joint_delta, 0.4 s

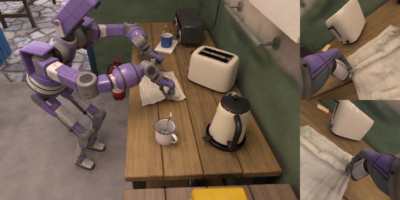R joints 119 21 -84 68 74 -58 19, 683 -22 909, 0 0 -100, 86 51 -1, 0, tips 17 43 123, 22 56 125, 4 53 124, -13 51 122. L joints 109 48 -73 112 48 -99 84, 561 201 911, -2 0 -100, -88 -47 2, 0, tips 16 -40 123, 18 -55 124, 7 -45 63, -10 -43 55. Torso joints 340. Camera 905 -933 1691, -25 71 -66, 95 32 -2

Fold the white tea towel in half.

R502500501500500496503500t500515494i498486495m500497499r500499500 L502500501503498497500500t501483493i502516493m500500500r500500500
